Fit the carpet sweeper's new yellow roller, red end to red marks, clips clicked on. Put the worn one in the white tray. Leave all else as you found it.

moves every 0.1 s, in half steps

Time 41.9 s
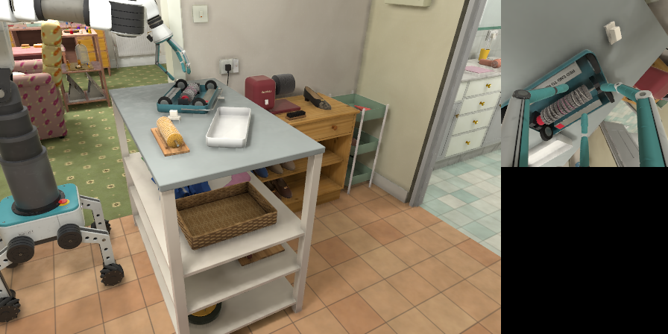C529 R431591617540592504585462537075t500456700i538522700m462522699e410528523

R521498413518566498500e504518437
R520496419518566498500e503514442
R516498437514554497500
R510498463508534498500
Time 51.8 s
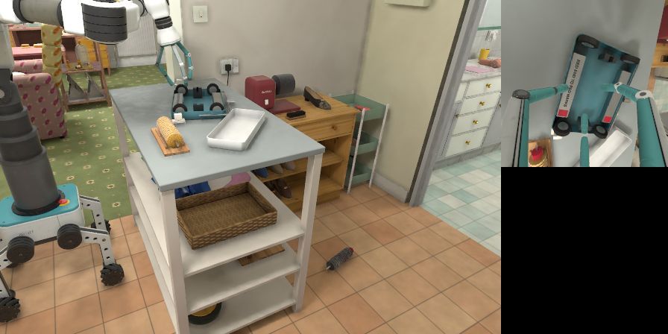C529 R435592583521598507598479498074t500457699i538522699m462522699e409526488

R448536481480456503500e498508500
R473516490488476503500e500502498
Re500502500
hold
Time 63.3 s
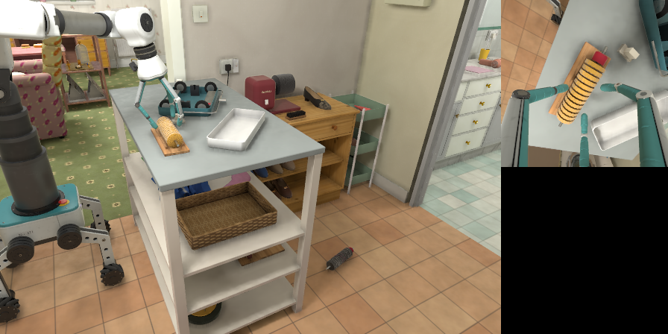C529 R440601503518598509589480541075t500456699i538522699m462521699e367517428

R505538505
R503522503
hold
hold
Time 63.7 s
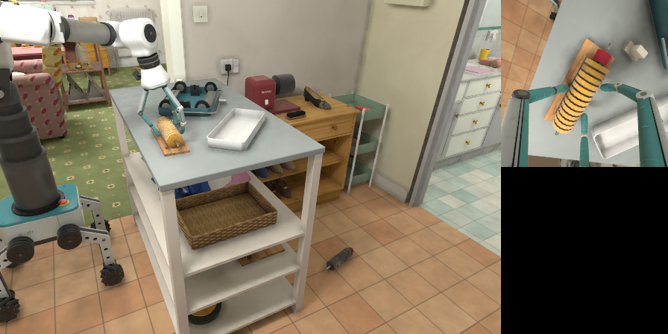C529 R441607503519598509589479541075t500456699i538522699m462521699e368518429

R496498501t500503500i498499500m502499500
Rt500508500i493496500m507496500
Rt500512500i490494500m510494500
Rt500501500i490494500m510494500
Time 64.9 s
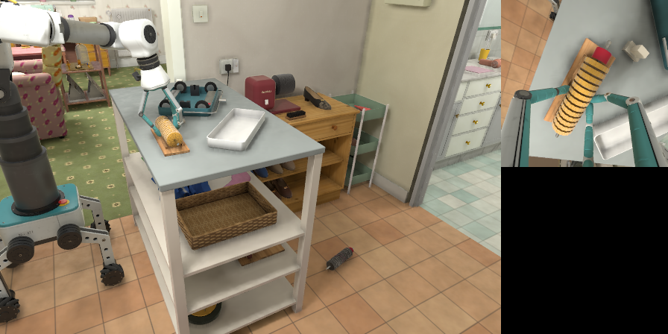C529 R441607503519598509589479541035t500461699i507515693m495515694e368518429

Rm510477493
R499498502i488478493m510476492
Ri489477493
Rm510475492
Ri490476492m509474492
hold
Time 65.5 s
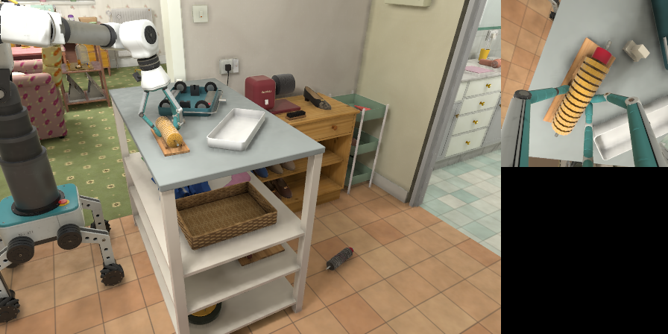C529 R441608504519598509589479541035t500461699i507514694m494514694e368518429

Rt500537490i491476493
Ri492476493m508474493
hold
R496484501
R496464501i493475493m507473492
R497436503497494497500
R496414507496480493500i494475494m506473493
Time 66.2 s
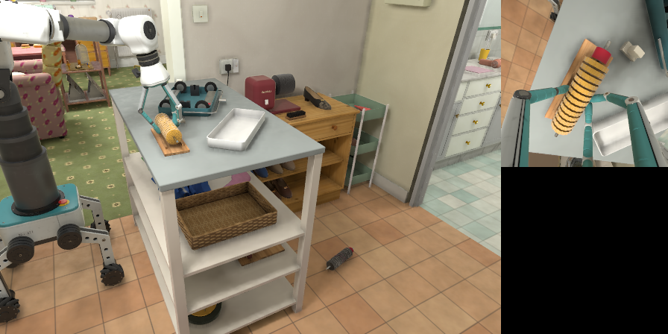C529 R441603504519598509589479542034t500460699i507513694m494514694e368518428

R496406517493464489500
R494414534490448484500t500538489i495476494m505473493
R492428553488440482500
R492444570485436481500i496476494m504473493
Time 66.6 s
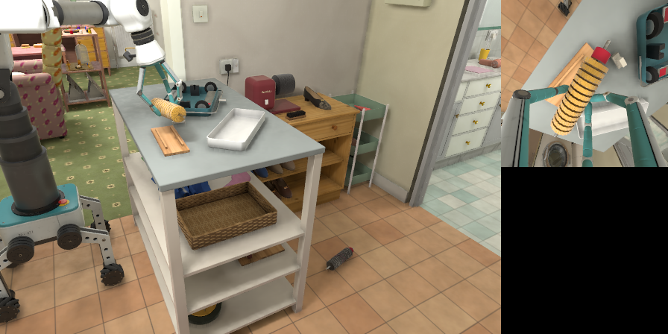C529 R441589508525596510573475564034t500459699i508513694m494513694e367516428

R494456579485436479500
R493466586483436479500i497476494m503473493e544504529
R492474588481436480500
R492478590479436480500m502473494
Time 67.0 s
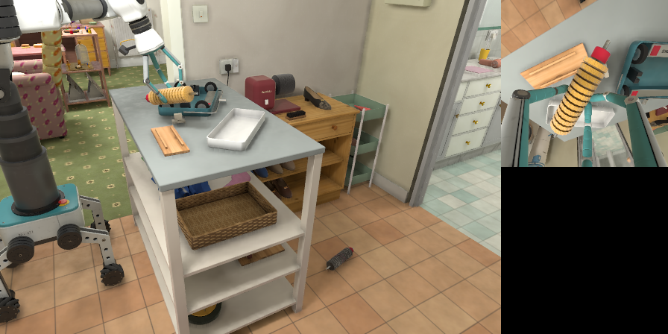C529 R441583522532594511540476588034t500459699i508512694m493512694e375517433

R493486592477436481500i498476495m501473494
R493488592477438481500
R493492592476438483500
R493494592474438484500i499475495m500473494
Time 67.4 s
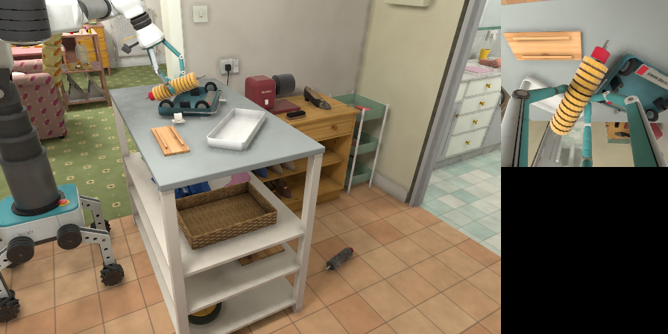C529 R441581538538592512502487599034t500458699i508512694m493512694e385520443

R493496592472438484500
R493496592470440484500e559506579
R493496592468440485500e556504581
R495496592466440487500e555498586
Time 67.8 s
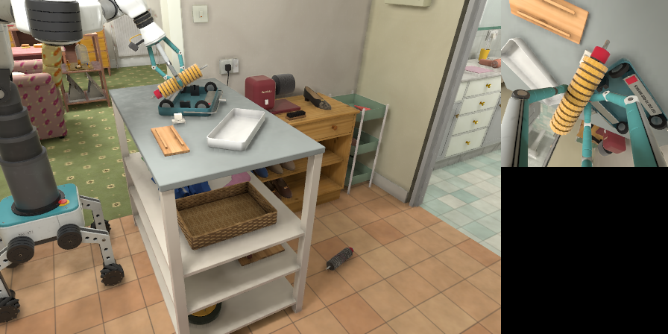C529 R440581553542590510466506594034t500458699i508511695m493512694e396521456

R495498592467440489500e550498591
R495500592465442490500e547498596
R495502592463442492500e543494597
R493506594463442492500e538492602
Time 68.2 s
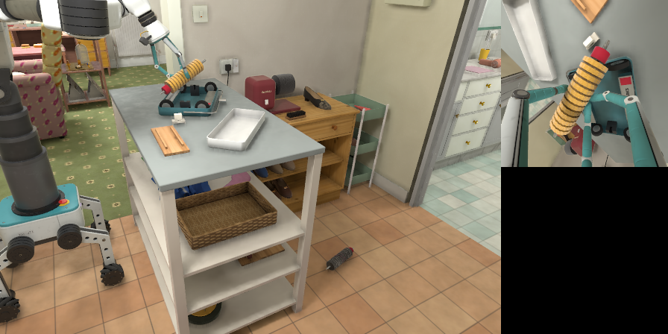C529 R440582569544589507437526573034t500458699i508511695m493512694e405521473

R495510592464442494500
R494516590462442495500i500475495m500474495
R495526585462442496500
R494538579460442497500
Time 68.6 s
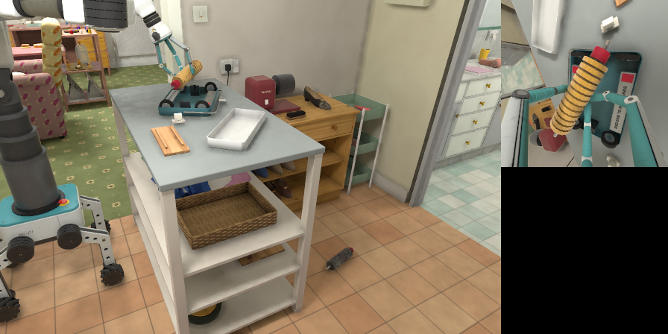C529 R440585584545589502418541540034t500458699i508512695m493512694e410519492

R495552565465446498500
R496564544469454499500
R497558523480468501500
R496536509
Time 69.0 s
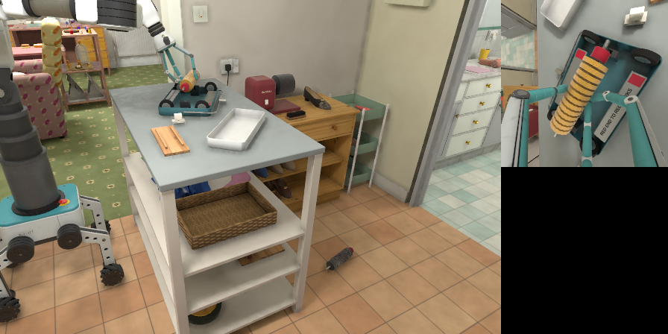C529 R440595593545589497411545507034t500458699i508512695m493512695e411521504

hold
R496498501500498498500
hold
hold
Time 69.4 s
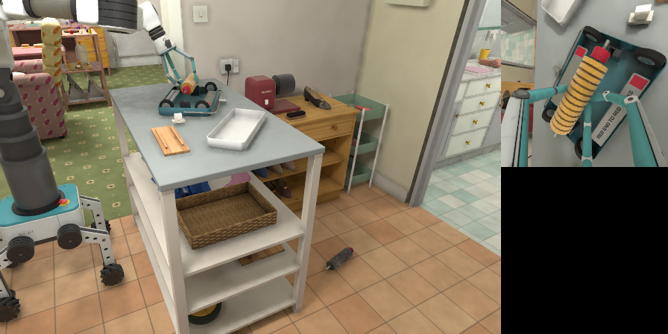C529 R440597593546589497411546504034t500458699i508512695m493512695e411522504

R494512499500500500500
R494528499
R492542500e500516498
R494544499
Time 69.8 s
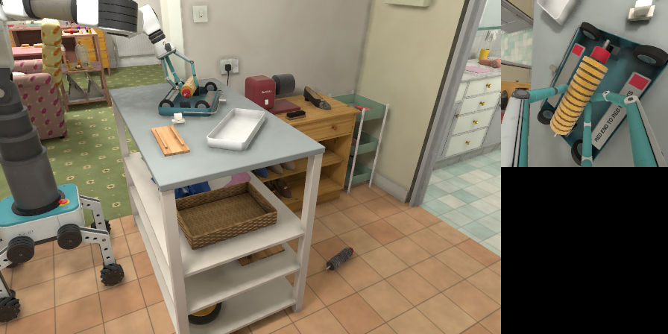C529 R439602593545589497411545504034t500458698i508512695m493512695e411524504

R496538499
R496532499
R496524501
R496518501t500531493i497486497m504485497
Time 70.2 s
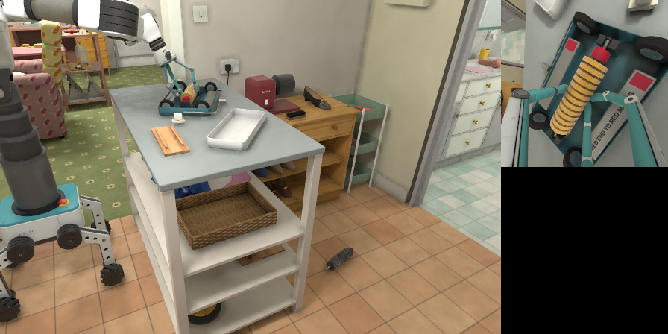C529 R439608593545589497411546504034t500458699i508512695m493512695e411527505

R498510500t500511498i500494499m500494499
Rt500499500i501500500m499500500
Rt500498500
Rt500499500i502500500m498500500
Rt500499500i503500500m497500500
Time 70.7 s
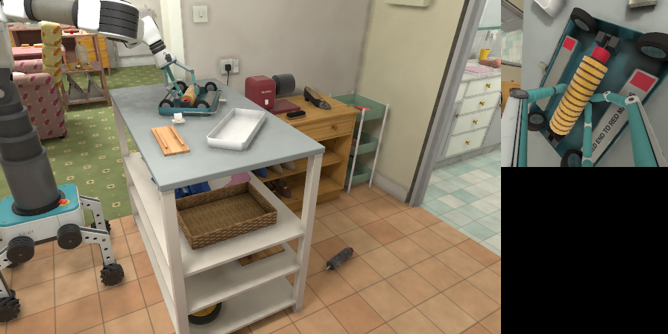C529 R439610593546589497411546504038t500455699i509513695m492513695e411528505

Rt500495500i510503501m490503501
Rt500491500i524508503m476508503
Rt500493501i524508504m475508504
Rt500499501m483505503
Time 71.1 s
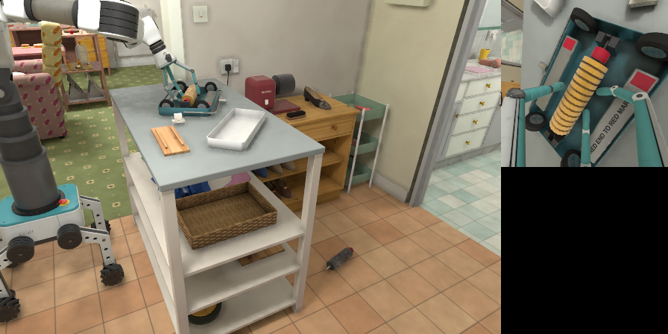C529 R439610593546589497411546504072t500447699i531520698m470520698e411528505

Rt500503500
Rt500505500
Rt500505500
Rt500504500
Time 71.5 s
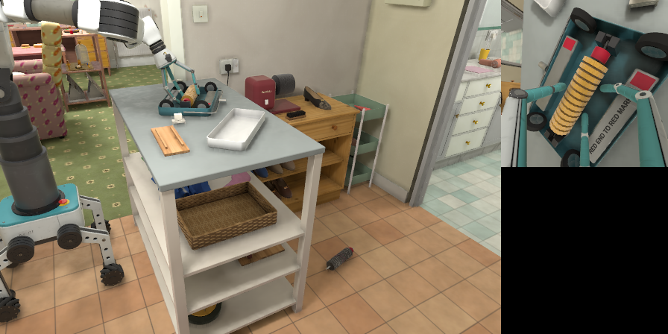C529 R439610593546589497411546504075t500453699i536522699m464522699e411528505

Rt500504500m499500500
Rt500504500
hold
R490486502
R480466503t500502500
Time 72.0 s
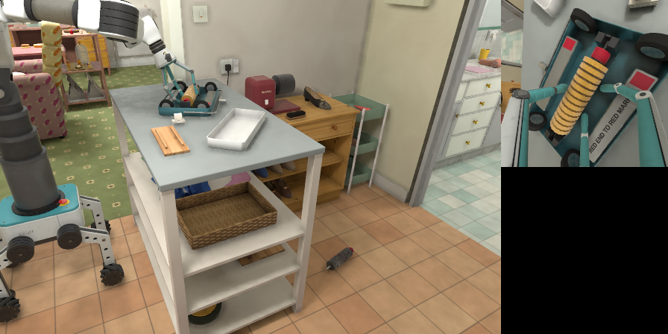C529 R438609593546589497411546504074t500456699i536522699m463522699e411528505

R467440508506506501500t500500501i496497500m504497500
R457420516517518502500t500499500i491494500m509494500
R453420536530532503500t500499500i490494500m510494500
R456434559540544503500i490494500m510494500
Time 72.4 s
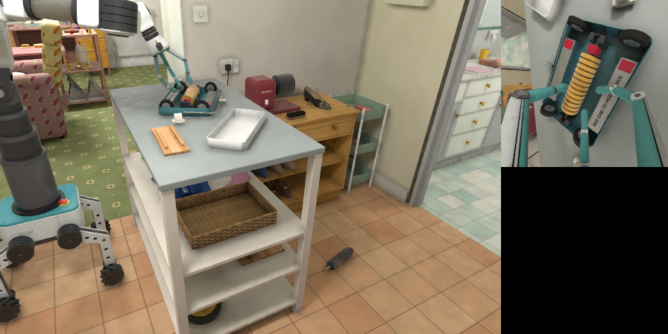C529 R432597597545589502412543520059t500455700i527516699m472516699e411525504

R462454583545552506500i490494500m510494500
R467470598545556508500t500506499i496498499m504498499e497520558
R473482605543558510500t500518497i485491495m515491495
R478488608540558513500t500503500i498498500m503499500
